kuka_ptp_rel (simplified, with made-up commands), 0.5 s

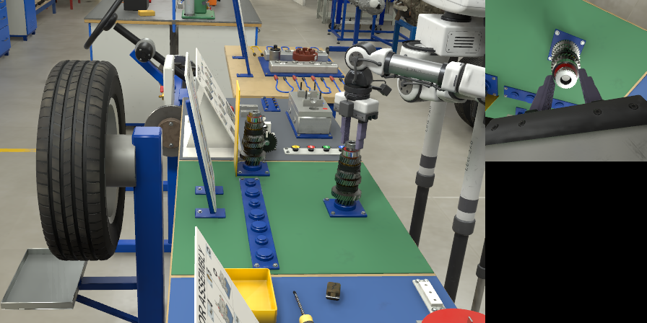R joints -110 100 71 142 69 94 113, 466 167 197, -1 0 -100, -53 85 1, 41. Torso joints 686. Base. Camera 883 1626 748, -8 -92 -38, -100 8 4

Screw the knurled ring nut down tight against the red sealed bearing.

PTP_REL {A1 -2.47, A2 7.84, A3 2.22, A4 -0.16, A5 -3.07, A6 -7.46, A7 -53.02}
